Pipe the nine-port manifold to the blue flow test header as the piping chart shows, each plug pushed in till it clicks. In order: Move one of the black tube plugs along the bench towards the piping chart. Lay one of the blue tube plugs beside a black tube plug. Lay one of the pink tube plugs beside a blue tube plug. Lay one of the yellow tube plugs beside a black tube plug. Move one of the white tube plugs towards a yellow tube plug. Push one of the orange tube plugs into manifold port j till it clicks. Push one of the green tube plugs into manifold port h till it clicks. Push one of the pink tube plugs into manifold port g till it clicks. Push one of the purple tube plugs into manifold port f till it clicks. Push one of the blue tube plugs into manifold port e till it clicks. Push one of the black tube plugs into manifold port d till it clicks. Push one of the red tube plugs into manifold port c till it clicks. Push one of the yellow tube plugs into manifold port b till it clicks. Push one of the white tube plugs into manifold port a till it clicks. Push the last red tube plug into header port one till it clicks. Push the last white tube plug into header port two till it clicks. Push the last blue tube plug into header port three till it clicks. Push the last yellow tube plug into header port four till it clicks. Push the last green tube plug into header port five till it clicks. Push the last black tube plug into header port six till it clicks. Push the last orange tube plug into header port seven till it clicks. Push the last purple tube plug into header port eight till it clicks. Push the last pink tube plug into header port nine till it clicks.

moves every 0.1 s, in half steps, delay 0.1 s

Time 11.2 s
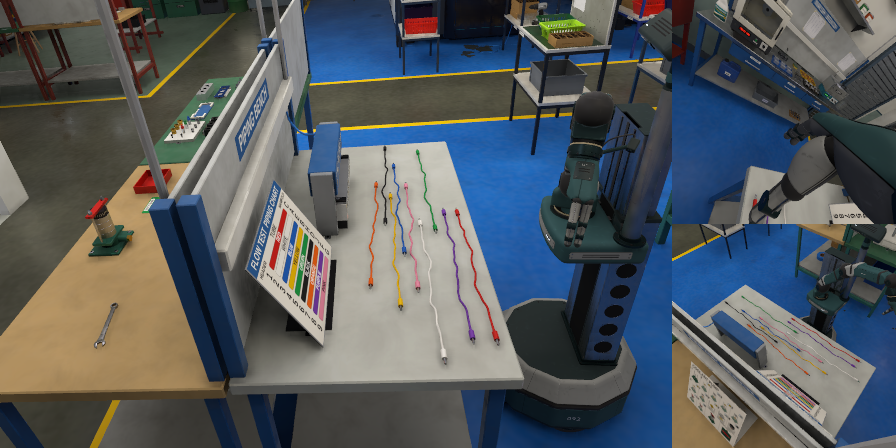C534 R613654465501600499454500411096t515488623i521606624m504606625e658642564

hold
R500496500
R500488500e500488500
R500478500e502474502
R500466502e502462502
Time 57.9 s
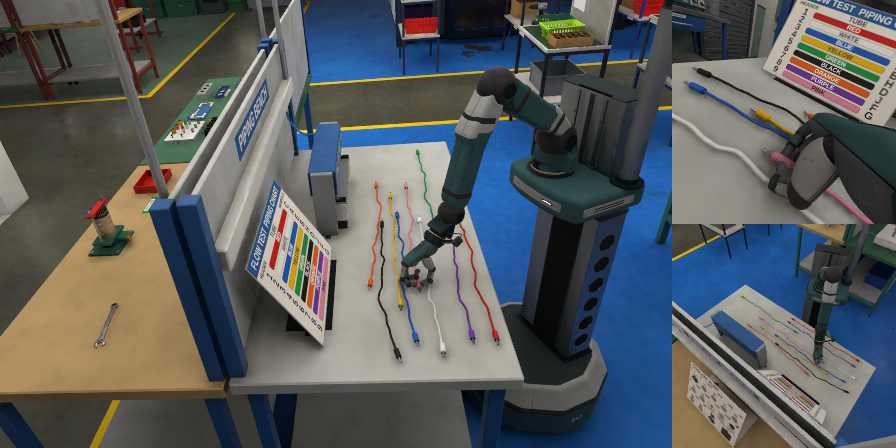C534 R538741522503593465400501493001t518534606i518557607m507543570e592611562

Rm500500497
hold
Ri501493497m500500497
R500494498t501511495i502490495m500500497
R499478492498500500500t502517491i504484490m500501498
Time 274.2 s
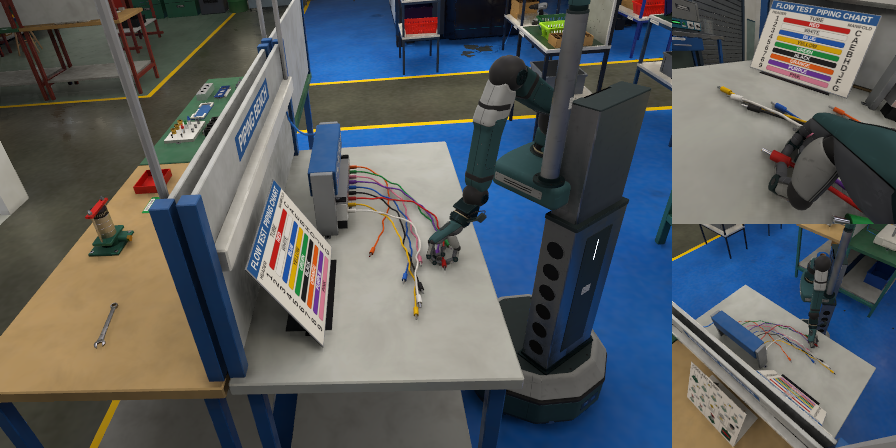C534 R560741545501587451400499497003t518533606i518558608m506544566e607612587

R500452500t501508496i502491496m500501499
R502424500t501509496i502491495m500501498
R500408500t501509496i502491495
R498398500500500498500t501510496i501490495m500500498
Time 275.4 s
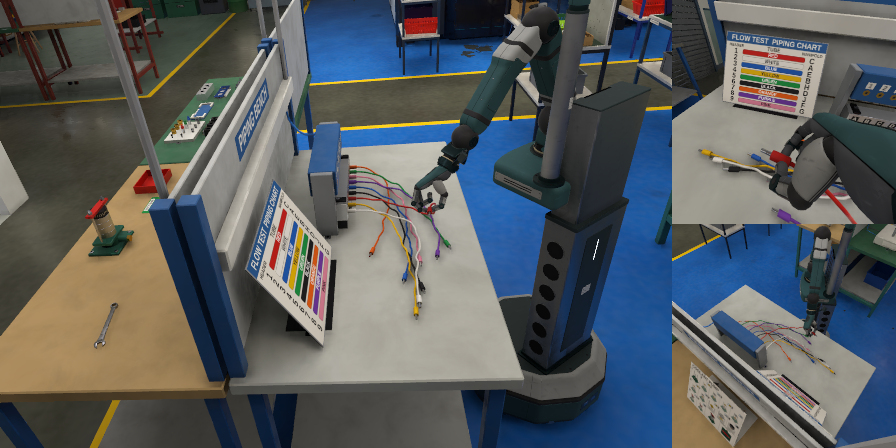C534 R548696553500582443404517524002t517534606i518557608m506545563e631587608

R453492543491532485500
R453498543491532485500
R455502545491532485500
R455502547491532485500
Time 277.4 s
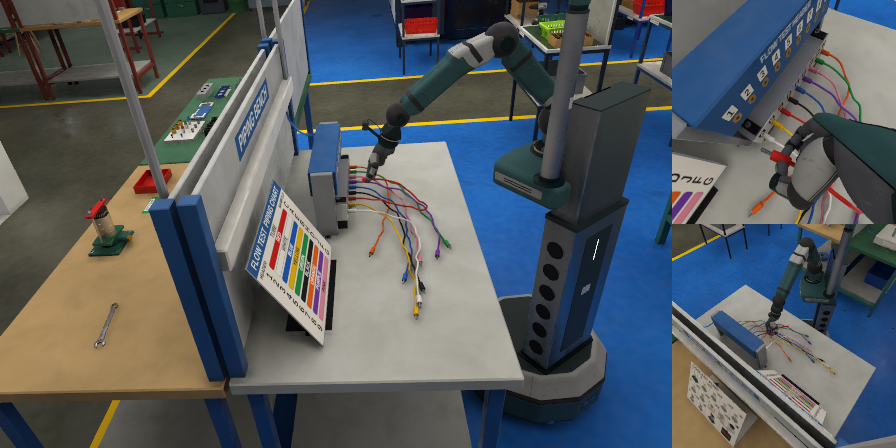C534 R505697603460568439493565576001t518535605i519557608m506546562e608599620

R465510514
R480506507
Rt503517491i504483489
Rt502513494i503486492
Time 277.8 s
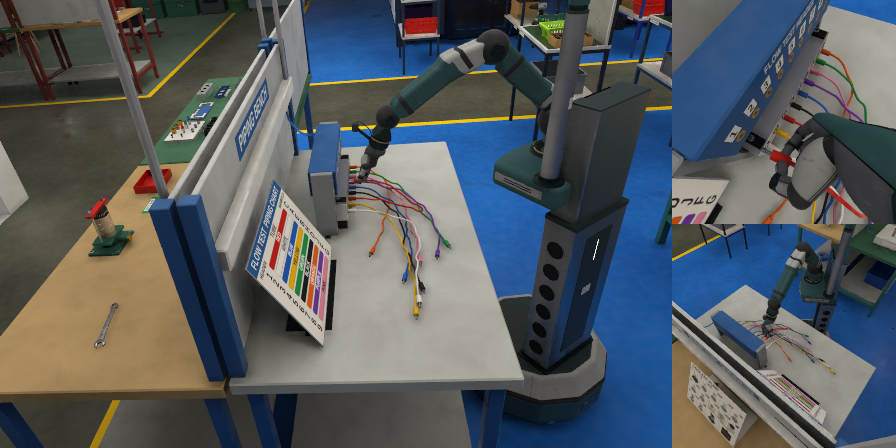C534 R500698605458568439496565576001t518535605i518557608m506546562e604602620

R502500500t501509496i502490494m500500499
Rt501508497i502491495
Rm500499500
Rm500500501
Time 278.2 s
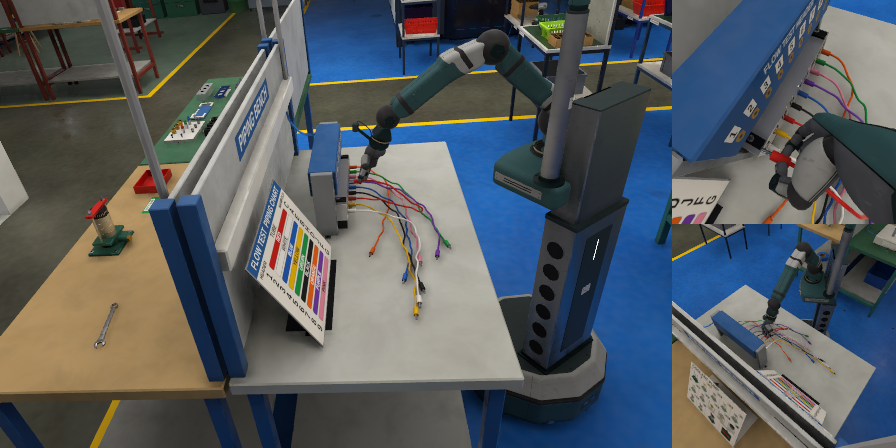C534 R500698605458568439496565576002t518534606i519557608m506545561e604602620

hold
hold
hold
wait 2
R492498499498504498500
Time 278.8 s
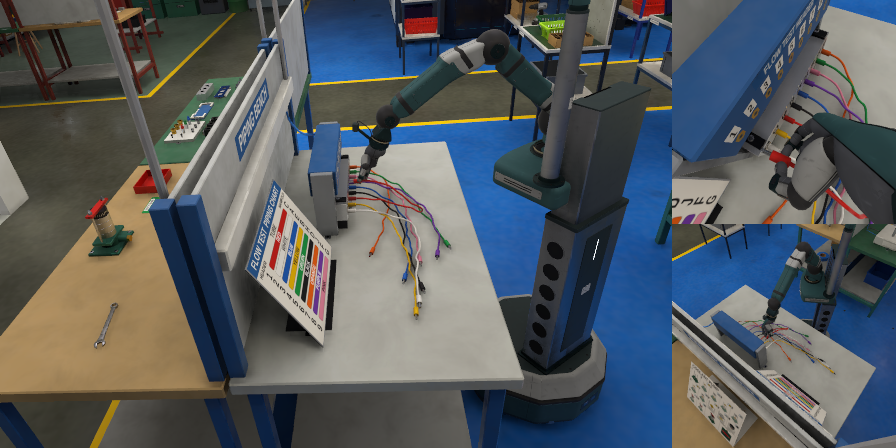C534 R500698605458568439496565576002t518534606i519557608m506545562e604602620

R482498499496508498500
R472500500496510498500
R466500500496510498500
R472500500
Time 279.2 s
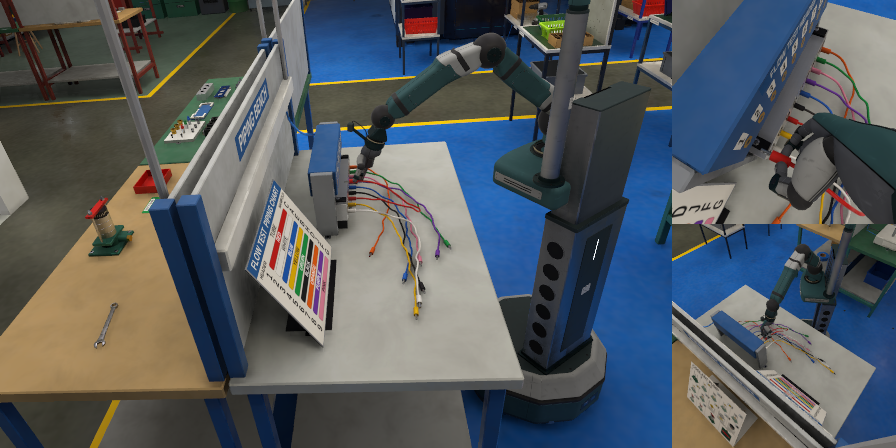C534 R495698605455567441502567574002t517534606i519557608m506545562e600606620

R480500501498504500500t502511494i502489493
Rt502511495i502490494
Rt502509496i501491495
R500498500
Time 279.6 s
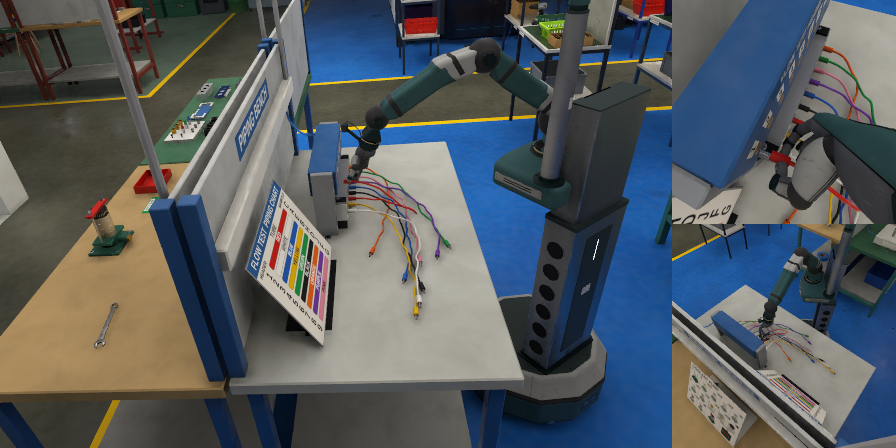C534 R492698605454567441503567574002t517534606i521557608m506545562e599608620

hold
hold
hold
R502502502
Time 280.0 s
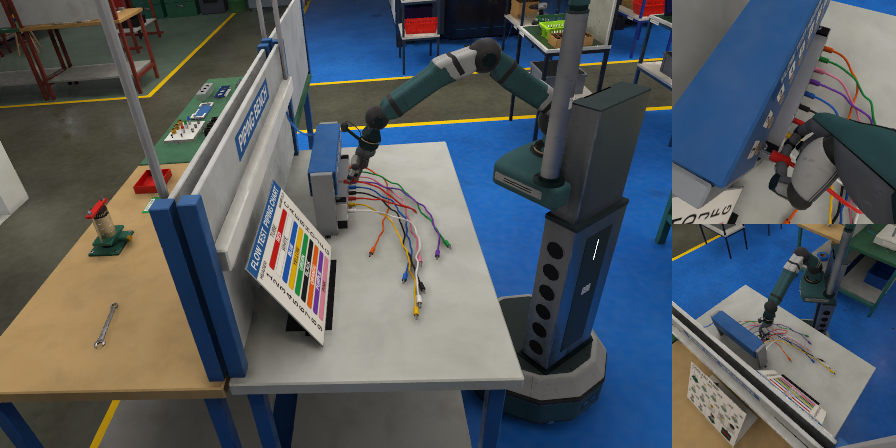C534 R492698605454567441503567574002t518534606i520557608m506545562e599608620

R502504502
hold
R498500502
R496500502
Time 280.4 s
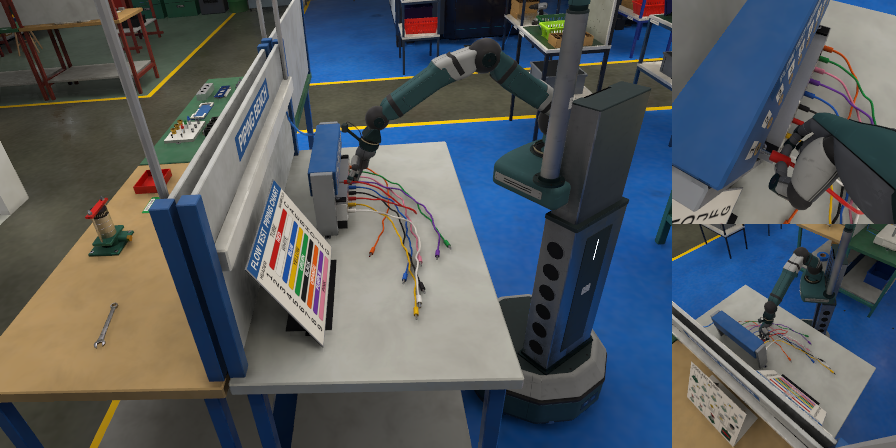C534 R492699605454567441503567574002t518534606i520557608m506545562e598608620

R494500502
R494498500500502494500
R494494500499504486500
R492494497499504484500
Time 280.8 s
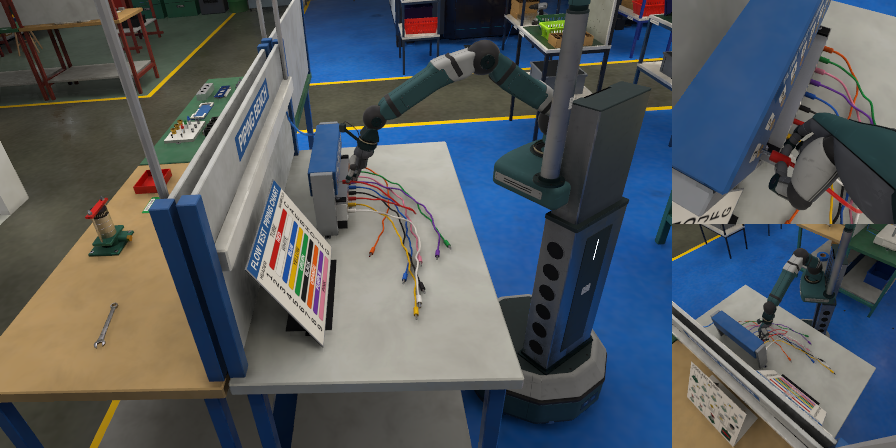C534 R491698605457569442507567574002t518534606i520557608m506545562e596610620

R490498499
R490500499
R490498501t503511495i501489494
Rt504513493i502487492
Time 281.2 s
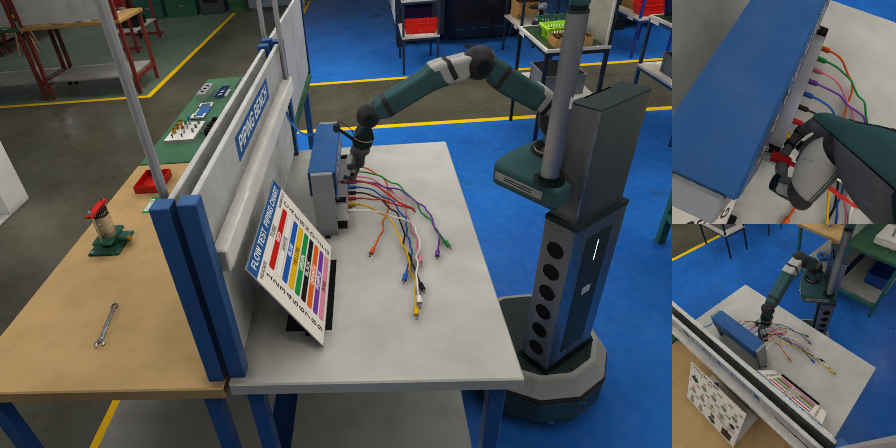C534 R490698605459570442511567574002t517534606i519557608m506545562e594613620

Rt504515492i502486491
R494500500t504517491i503484490
Rt504518490i504483489
Rt504519489i503482487
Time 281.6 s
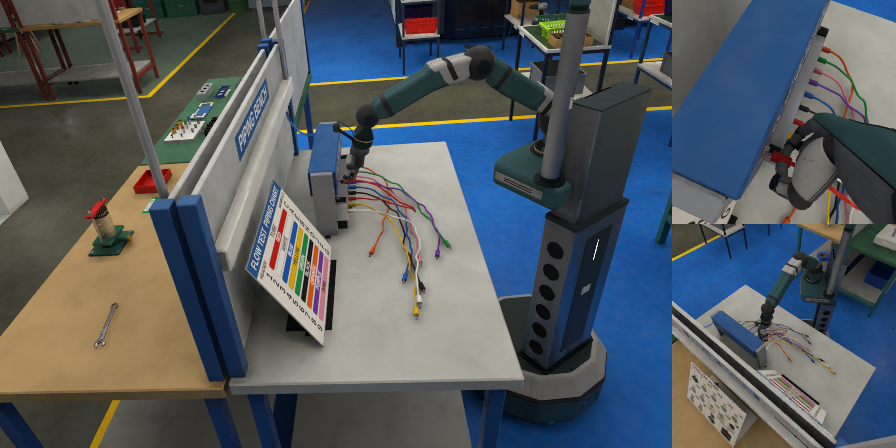C534 R490698605459570442511567574002t517535606i519557608m506545562e594613620

R496500500500500500500
R500502500i504482488
R502502500
R500502500
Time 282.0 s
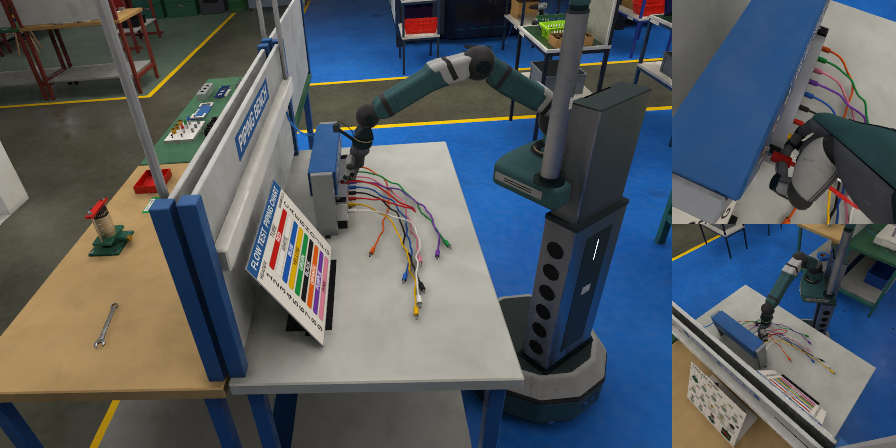C534 R490698605459570442511567574002t517535606i519557608m506545562e595612620

R498502500
R496502502
R494502502
R492500501
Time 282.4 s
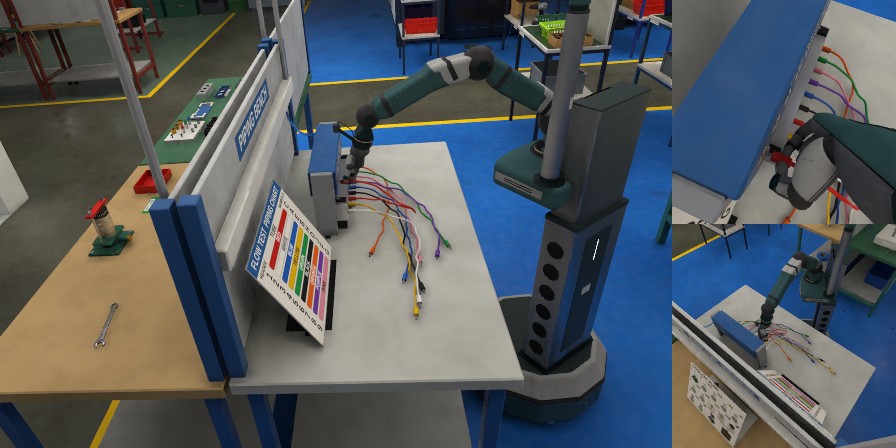C534 R489698605459570442511567574001t517535606i519557608m506545562e594613620

R492500501
R494500500
hold
hold
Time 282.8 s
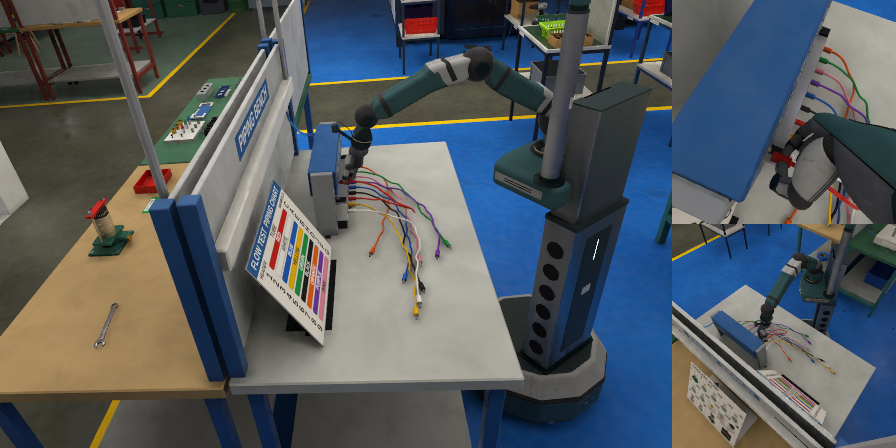C534 R489698605459570442511567574001t517535606i519557608m506545562e594614619

hold
R494500502
R490500501
R488500501
R484500499
R482500499
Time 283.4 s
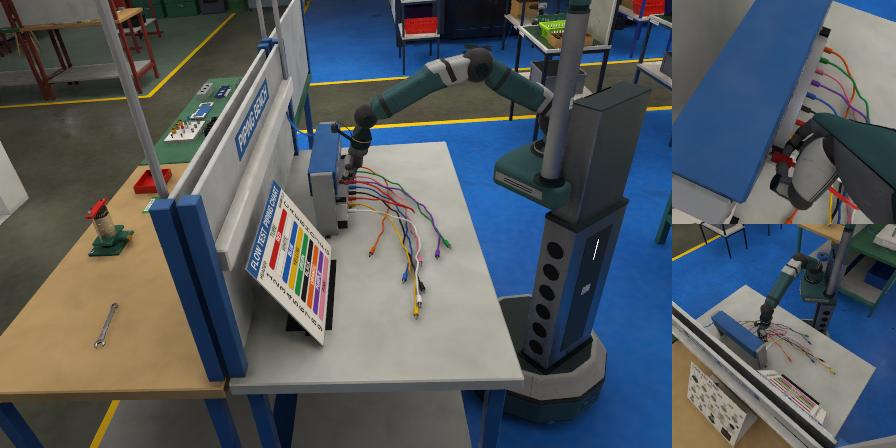C534 R488698605459570442511567574001t516535606i518557608m506545562e593615619

R482498499
R480498501
R480498501
hold
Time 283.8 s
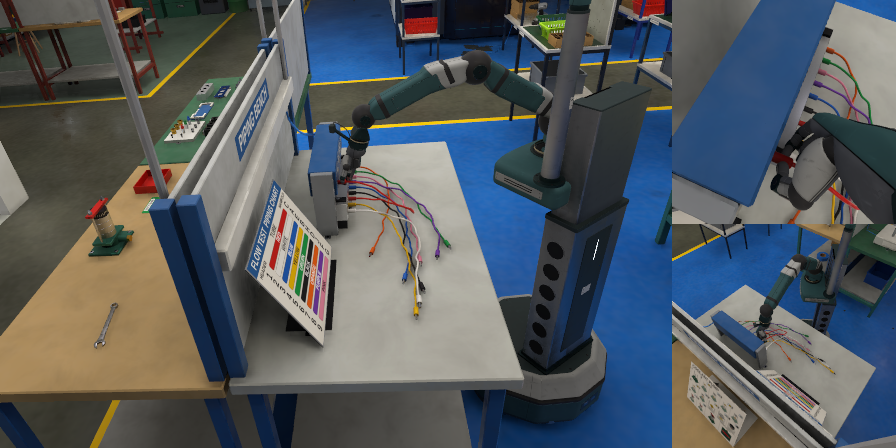C534 R487698605459571442511567574001t516535606i518557608m506545562e592616619

hold
Rt505519489
hold
Rt505517490i504483489
R488498499t503508496i502492496
R492498499t501499500i500499500
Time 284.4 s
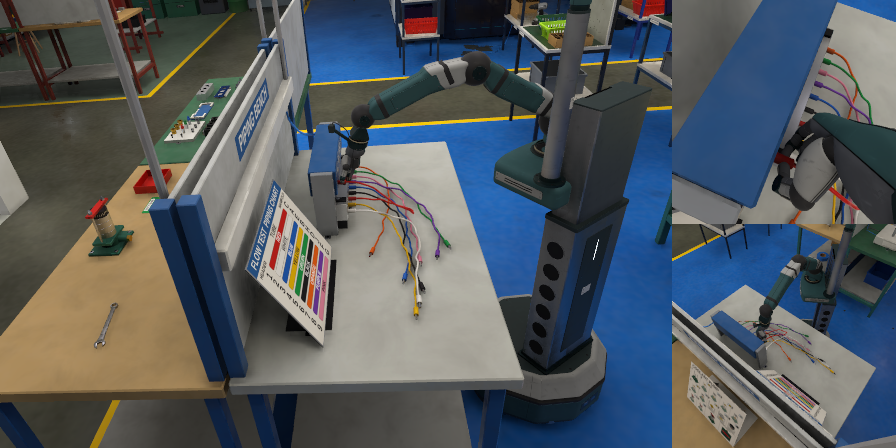C534 R486698605459570442511567574001t514535605i518557608m506545562e592616619

R500488506500502500500t501497500i500502500
R513476517t500495500i499504499
R530452524500502500500t500490502i499511499m500499504
R545430523t501493502m500498507
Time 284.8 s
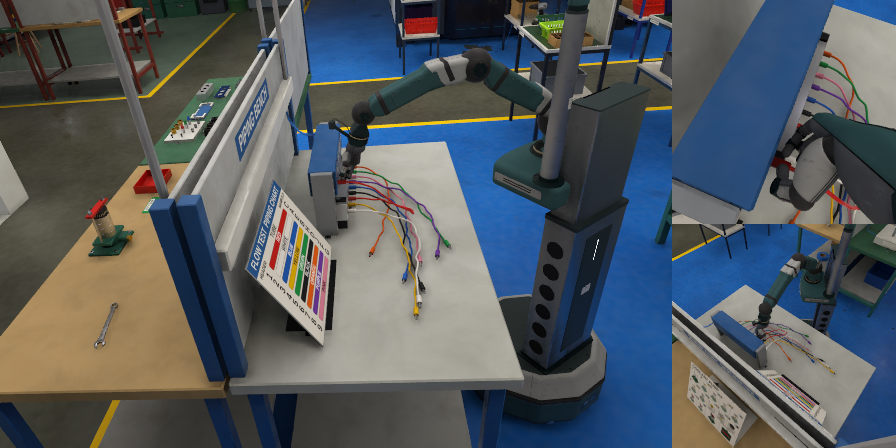C534 R488693609458570443512567573010t515529606i518563607m506545563e595612621

R540436495502492504500t502496500i499506500m500498507
R527460458504478506500m500499507
R516482435505468508500m500500505
R511494429507466511500t501500500
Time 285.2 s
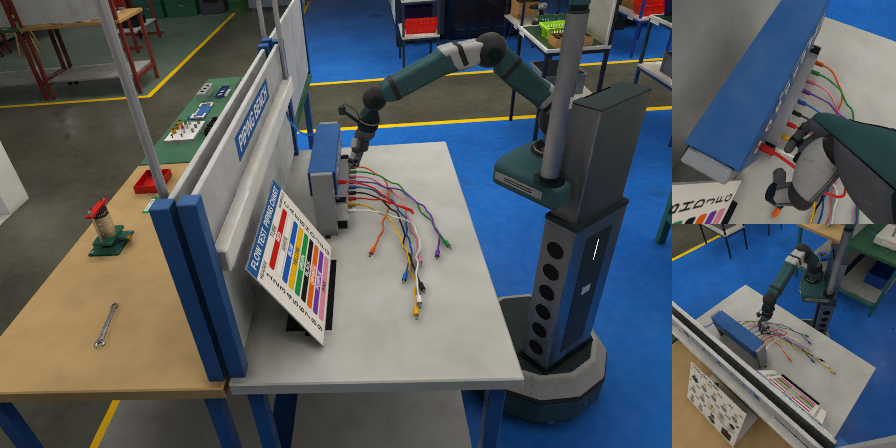C534 R495684602462570439500565576016t516525606i517569608m506543572e603603619

R511498427507464511500
R513500427507464511500m500500501
R515502427507466511500
R517500427507466512500
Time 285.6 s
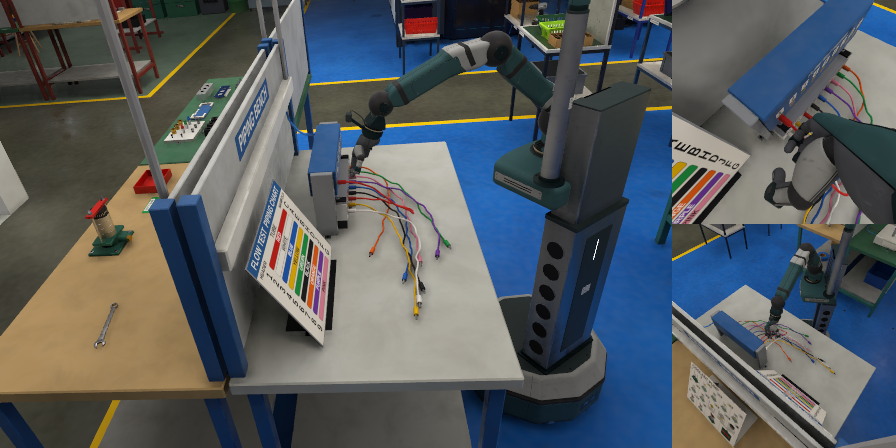C534 R498684587473571435475560576016t517525606i517569608m506543574e605602614

R519498427507466512500
R519498425507466512500
R521500427507466512500
R523500429507466512500
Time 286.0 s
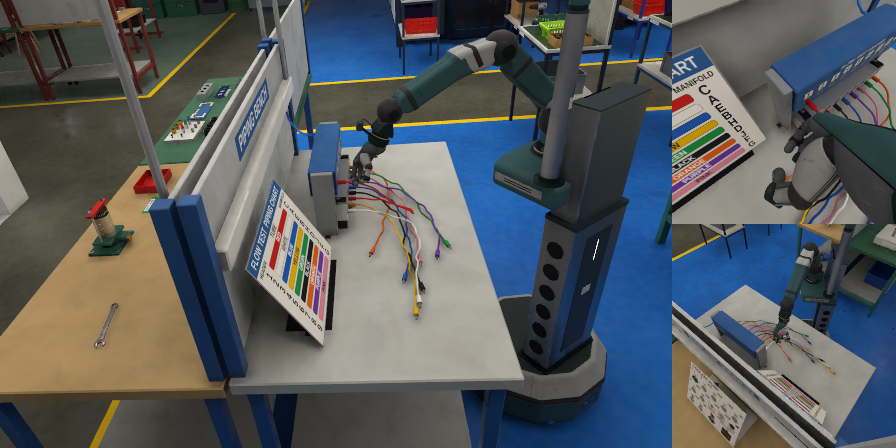C534 R502684572483572433452553570016t517525606i517569608m506543574e608600610

R525500427507466514500
R527500428507466514500
R529498430507468512500
R531498430507468512500
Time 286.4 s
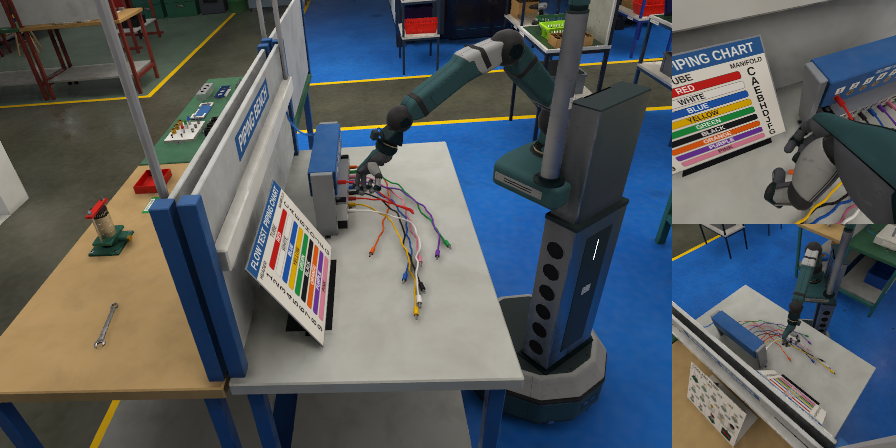C534 R508684558492575434431544558016t517525606i517569608m506543574e610599606

R533498430507468514500
R533500430507466514500
R535500430507466514500
R537500430507468516500
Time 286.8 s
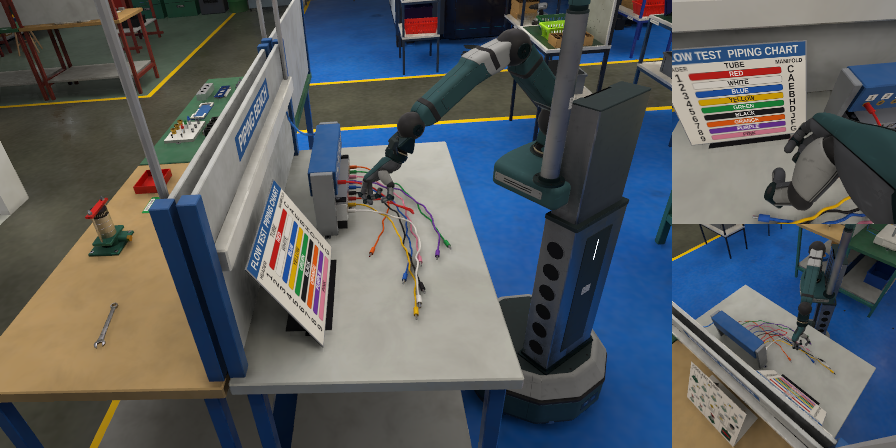C534 R514684543500578438415533541016t517525606i517569608m506543574e613599601

R541500433507468516500
R540498435507468516500
R542502435509468517500
R544510435507468516500
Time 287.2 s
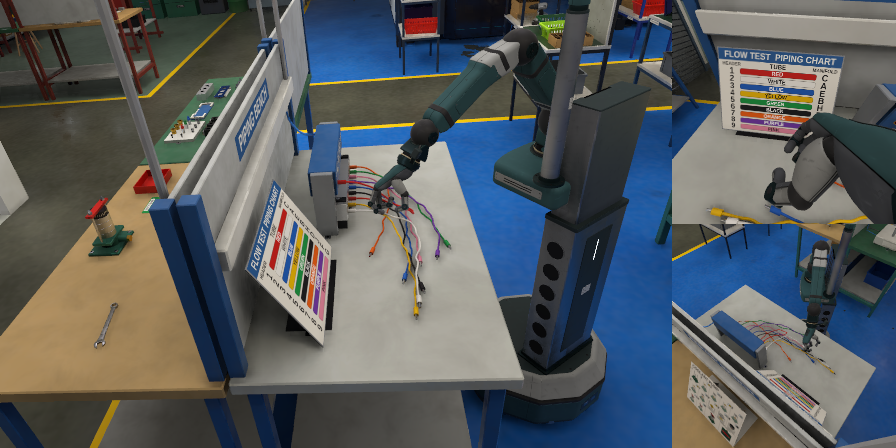C534 R523684530504582443404520521016t517525606i517569608m506543574e617598598

R546520435507468516500
R548530437507468516500
R546550441507470516500
R544570447505474516500
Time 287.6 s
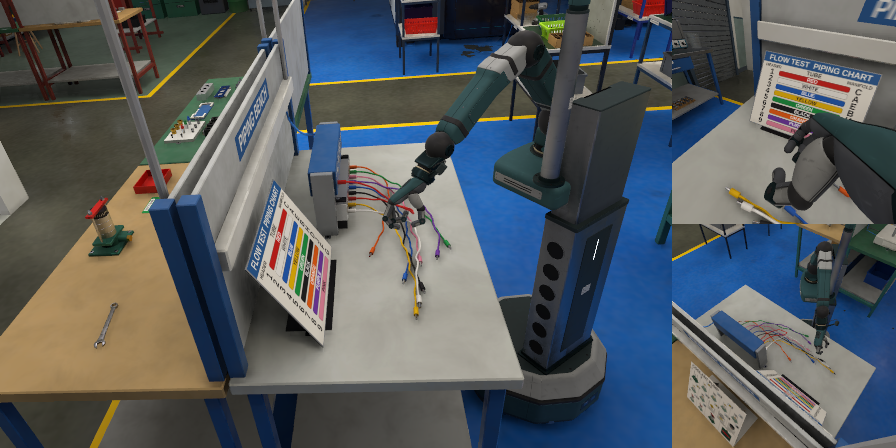C534 R532691518506586449400507499016t517525606i517569608m506543574e618599592

R535590458503480512500
R524600473503486508500
R513606485
R506608494500498502500
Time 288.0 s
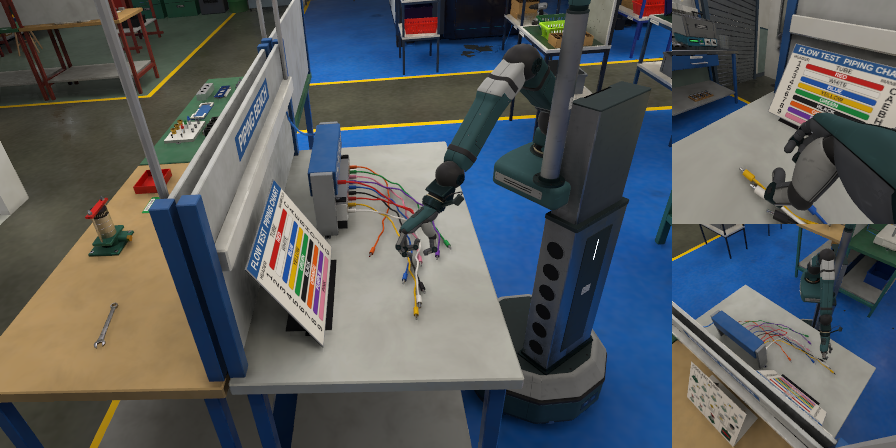C534 R537711512506588452401500488016t517525606i517569608m506543574e613608585

R502598500
R500586502
R500566500
R500548500
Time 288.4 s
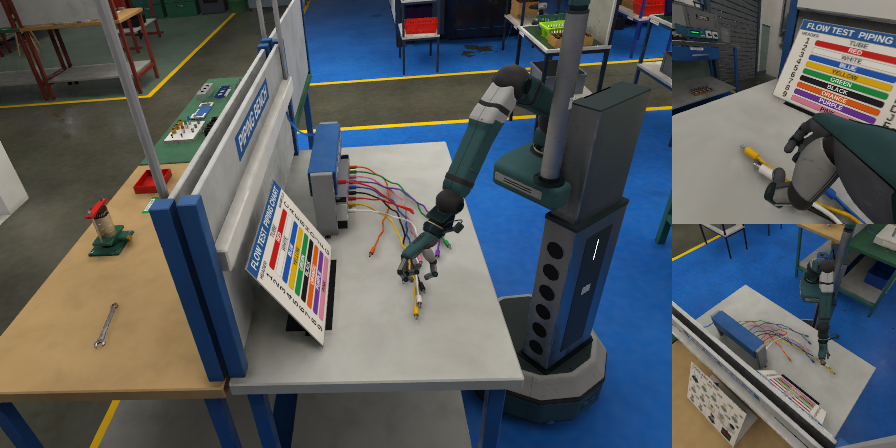C534 R537730511506588452401500488016t517525606i517569608m506543574e607618579

R502528502
hold
hold
hold
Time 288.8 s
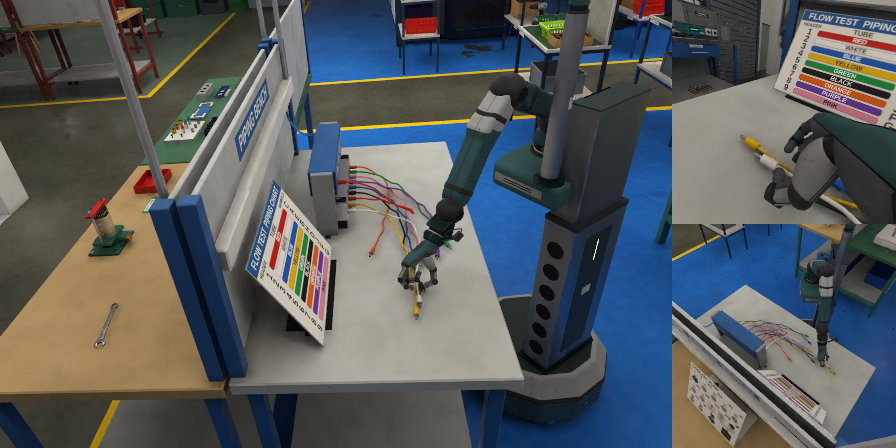C534 R538733512506587452401500488016t517525606i517569608m506543574e605620578

R497504488500498500500t500502500i500498500
R496510476t501505500i501495500
R498520476500498500500
R499526486500498500500t500503500i500496500
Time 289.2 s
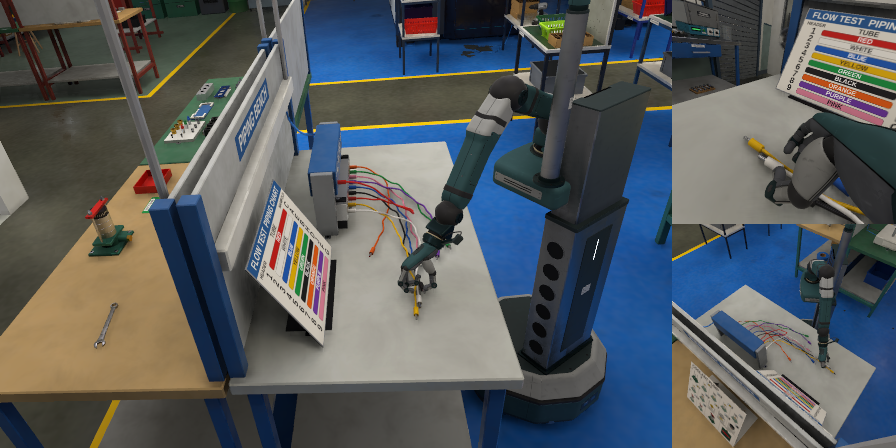C534 R537736508506587452401500487010t518529606i518565608m506543574e605623576

R498526494t500499500i499500500
R500520498t500501499i501496499m500500499
R500512500t500501500i500499500m500501500
R502508502t500502499i501496499m500500499
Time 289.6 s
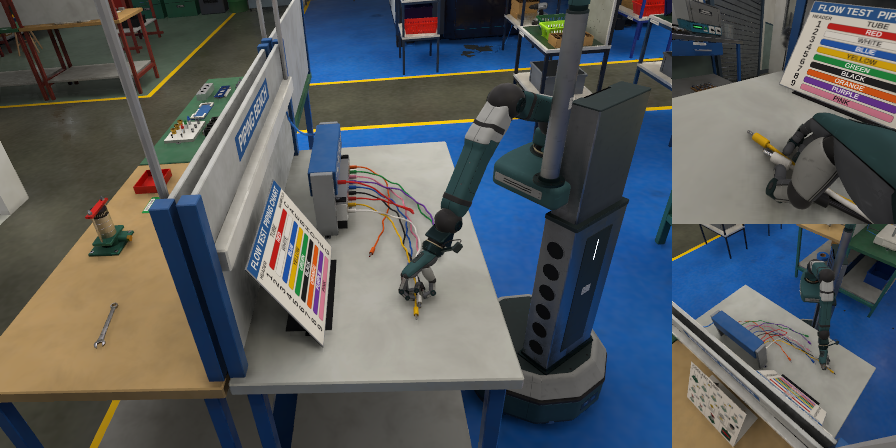C534 R537740507507588452401500487007t518530606i518562607m506543574e603627575

R500504502t500500501i500501501m500500501
hold
Ri499502501
Ri499503501
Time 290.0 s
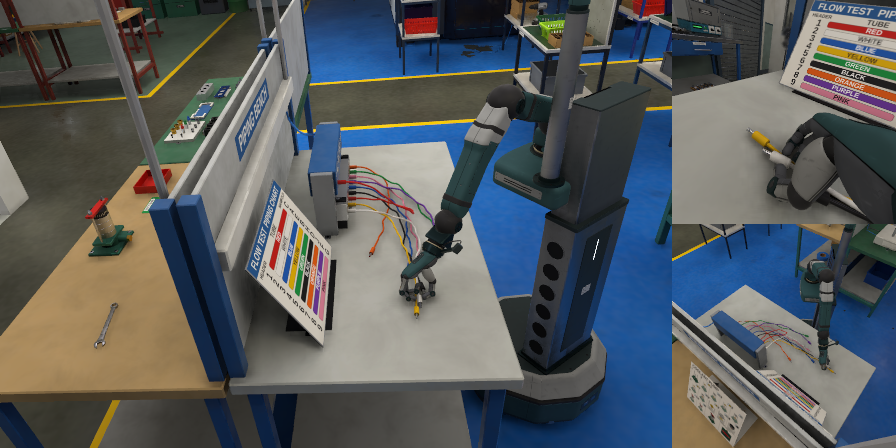C534 R537740507506587452401500487007t518531607i518562607m506543574e603627575

Rt500505500i500497501
Ri500496501
Ri500496501
Rt500499499i500499500
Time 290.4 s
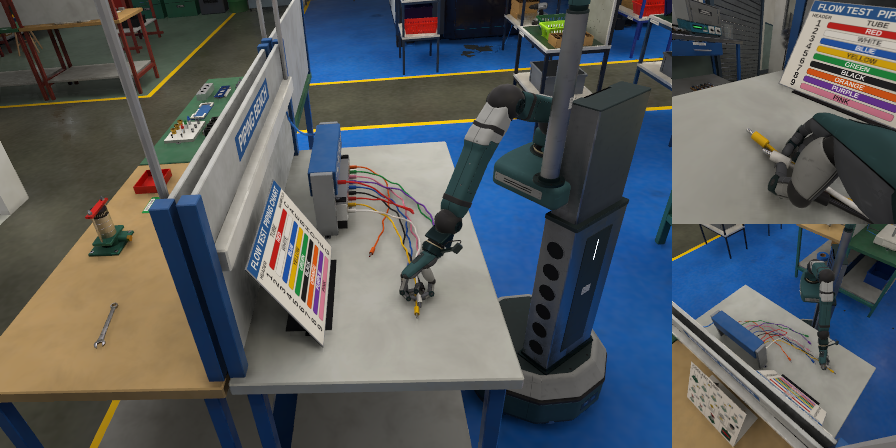C534 R536740507506587452401500487003t518534607i518560608m506543574e603627575

Rt500502498i500497498m500500499
Rt500505497i501494497m500500497
Rt500507497i501493497
Rm500500497
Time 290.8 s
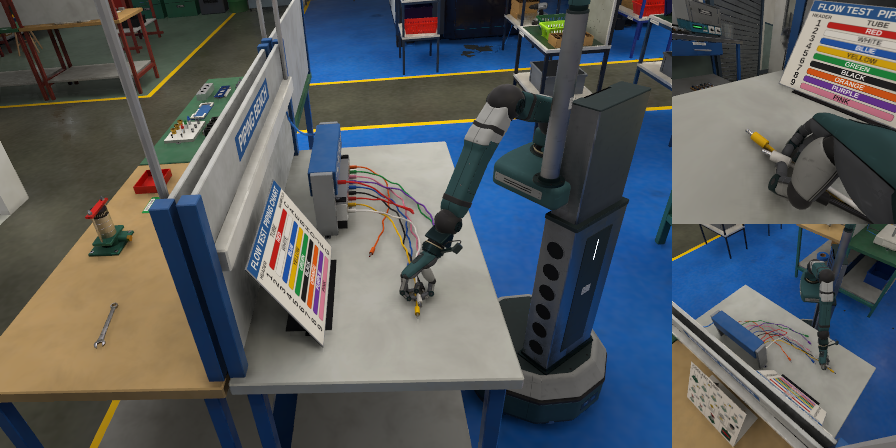C534 R537740507506587452401500487002t518534606i518559607m506543572e603627575

Rt501506497m500500497
Ri501494497m500500497
Rm500500497
Rt500506498m500500497
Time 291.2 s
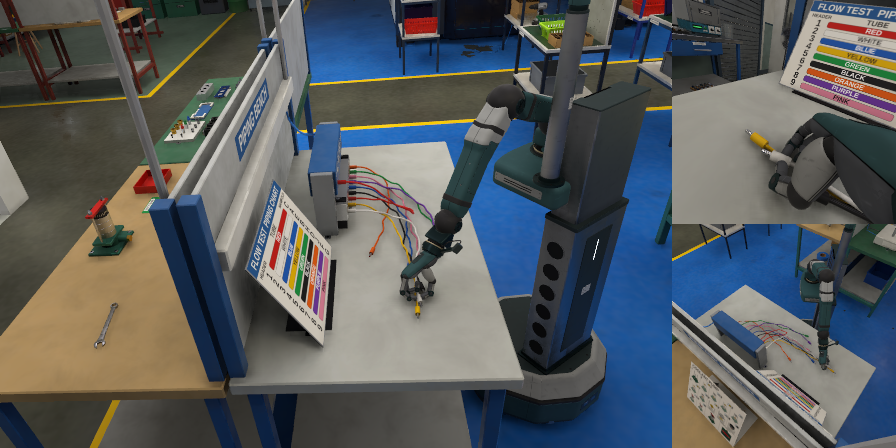C534 R537740507506587452401500487001t518535605i518559607m506543568e603627575

Ri501493497m500500497
Rm500500497
R502486500t501513494i502488494m500501498
R502464500t502519489i504482489m500501498
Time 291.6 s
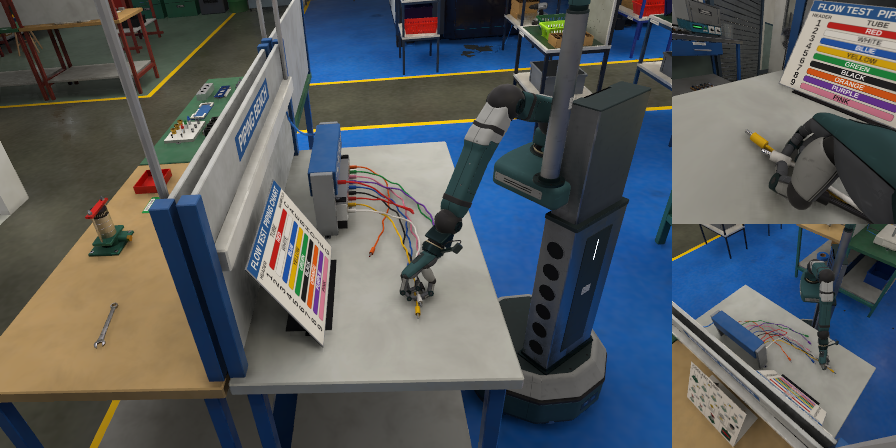C534 R537739507507588452401500487001t518535605i518558607m507544565e604626575

R500434498t502517491i503484490
R500410498t502513494i503487493m500501498
R500396500t501509496i501490495m500501498
R502392500i501490495
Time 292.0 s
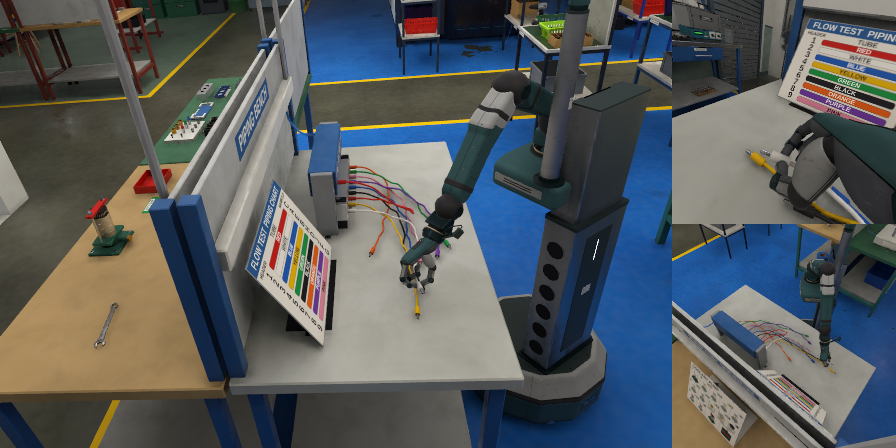C534 R537722507506587452401500487001t517535606i518558608m507545562e609616580

R498390502t501510495i502489494
R496392506500502498500t501509495i502490494
R487398519498508494500i502491495
R478402535497516490500m500500501
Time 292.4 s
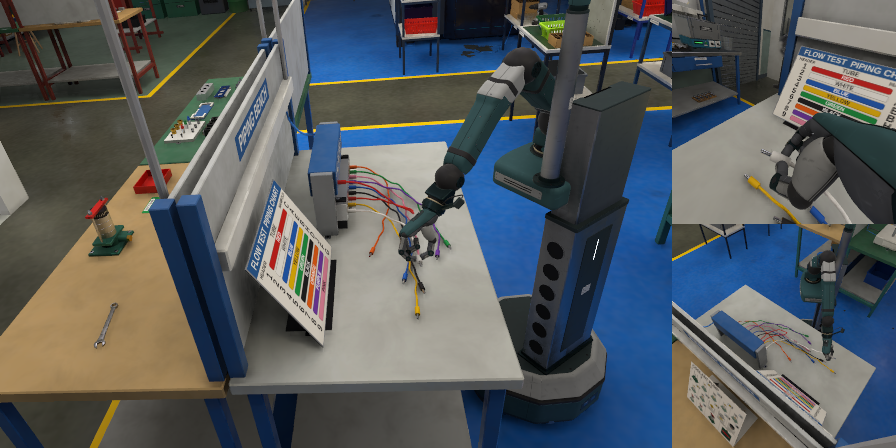C534 R535700509506587451401501490002t517535606i518558608m507545562e615604586

R467418552495522488500
R460438565495528486500t501509496
R457460573493530484500
R457474577493532484500
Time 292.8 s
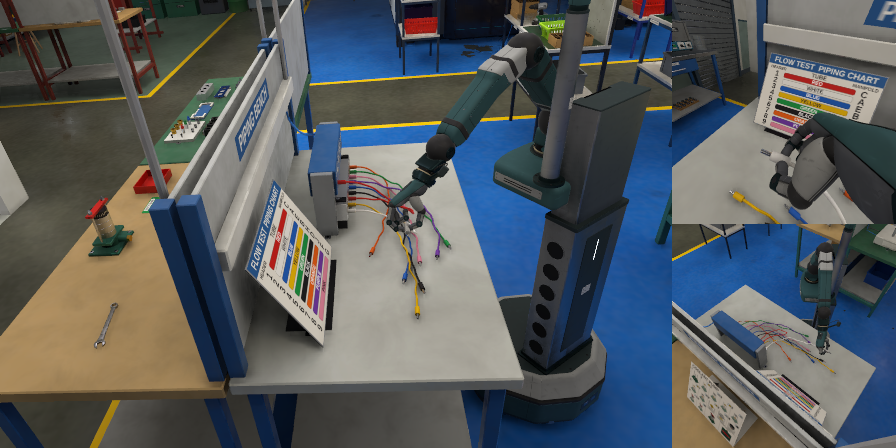C534 R528686521505584446401512508002t517535606i519558608m506545563e618598594

R459488579493532484500
R461496582493532484500
R464502584493532486500
R466502584493532486500t501509495
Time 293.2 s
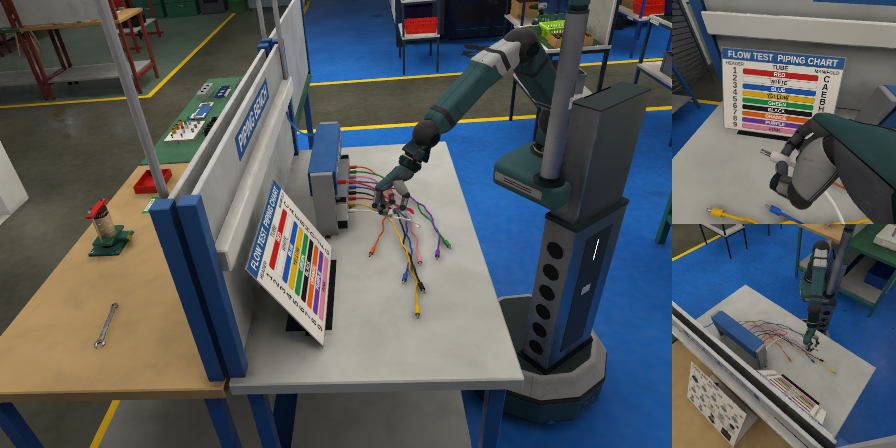C534 R520685537502580441408524530002t517535606i519558608m506545563e616597600

R468502584493532486500
R471502582493534486500
R474502585491534487500t501509496
R476500585493534488500
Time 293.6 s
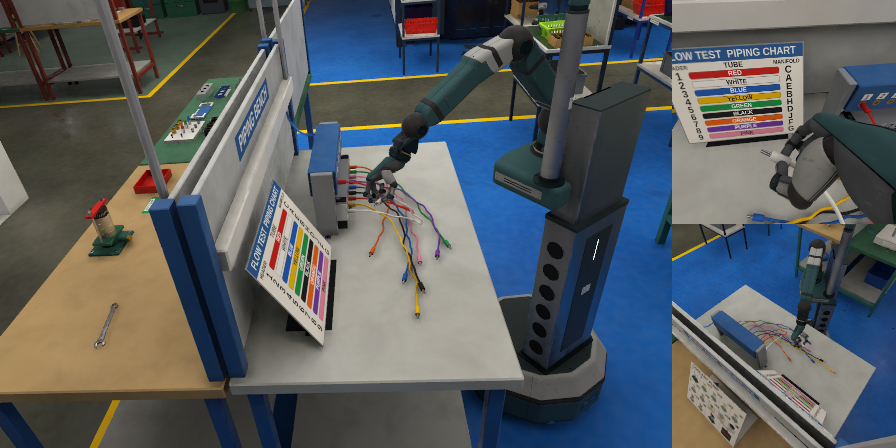C534 R514685554495577436420535549002t517535606i519558608m506545563e614597605

R478500585493534488500
R480502585493534488500t501509495
R484502585493534488500
R486502585493534488500t501509496
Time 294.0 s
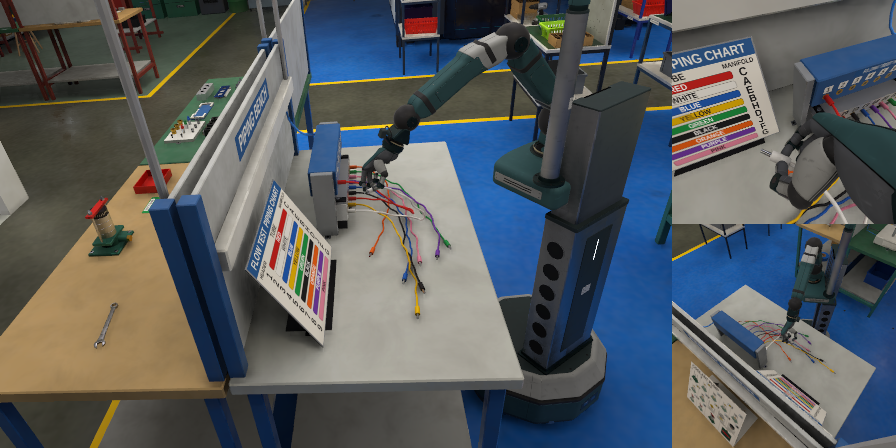C534 R509685571486574434438546564002t517535606i519558608m506545563e613596611

R489502583493534488500
R491502584493534489500
R493502584493534489500
R495502584493534489500
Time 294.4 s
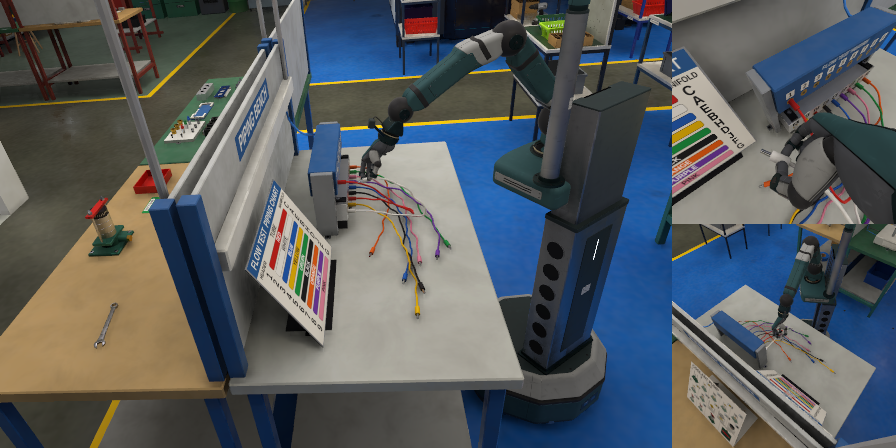C534 R507686588475571434460554574001t517535606i519558608m506545563e613595616

R498502584493534489500
R501502582493534489500
R499506582493534489500
R495516582493534489500t502509495
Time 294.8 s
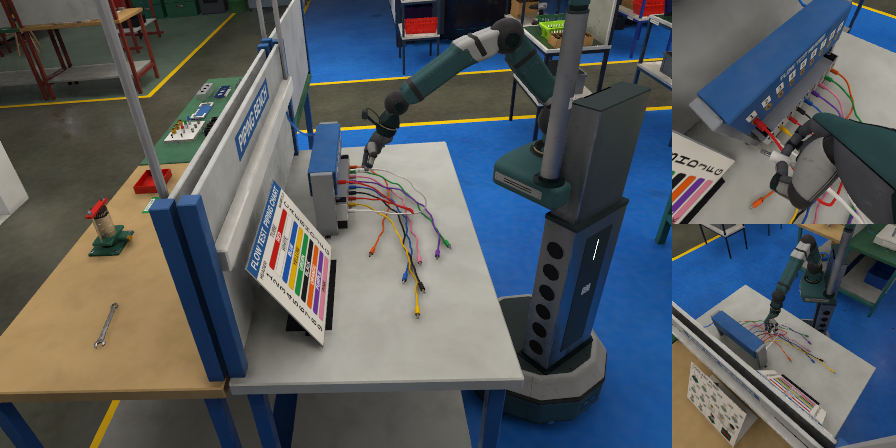C534 R506686604464570438483561578001t517535606i519558608m506545563e613595621

R488534567495528492500
R479552547496520496500
R476552527498510498500
R479542513t501510495i502490494
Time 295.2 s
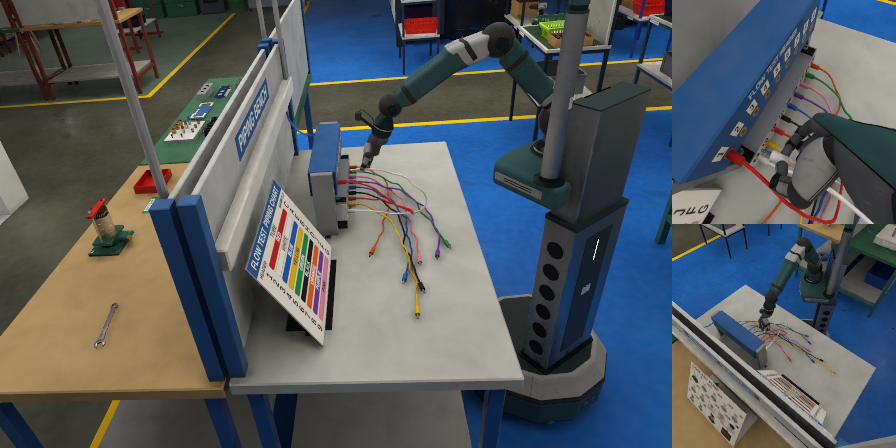C534 R502695614458569441498564577002t518535606i519558608m506545563e606600624

R488526505500502500500t501509496i502491495
Ri501491495
hold
hold
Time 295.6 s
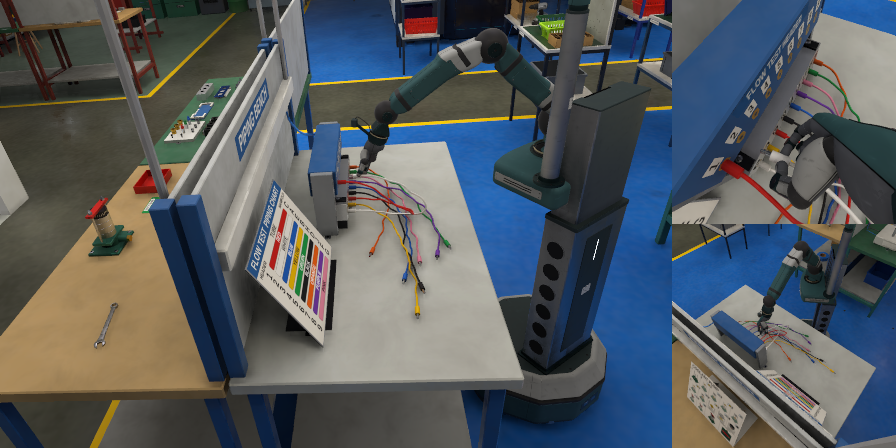C534 R500699615458569441498564577001t517535606i518558608m506545563e604602624

hold
hold
hold
R482498501498506500500
R466496500496512498500
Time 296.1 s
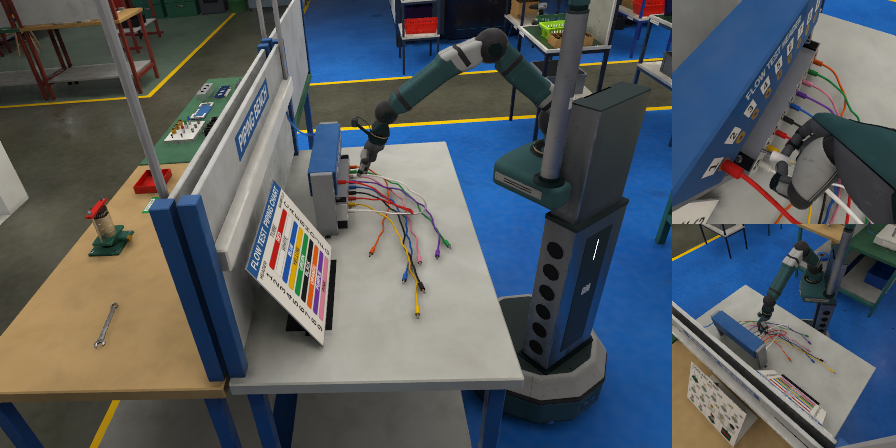C534 R500698615457569442498564577001t517535606i518558608m506545563e603603624

R462498500496510498500
R470500500498506500500t501511495i502489494
R484500501t502513493i503487492
Rt502512494i503488493
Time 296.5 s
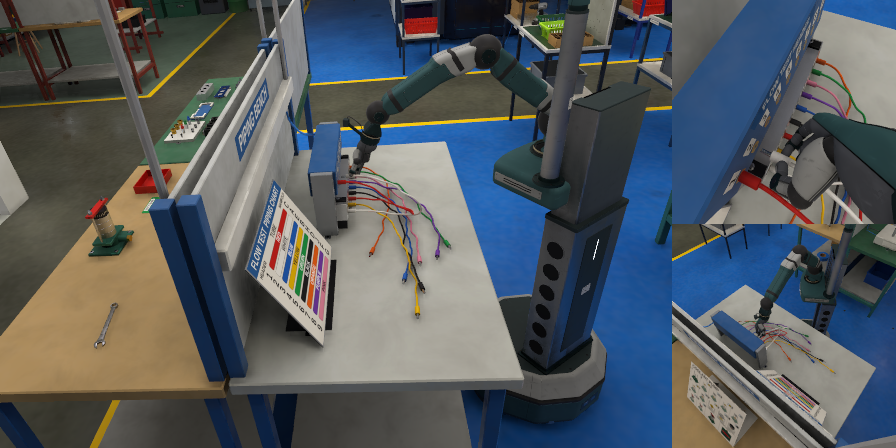C534 R493698615455568443504566575001t517535606i518558608m506545563e599607624

R500498502t501509496i502491495m500500499
hold
hold
Rt502509495
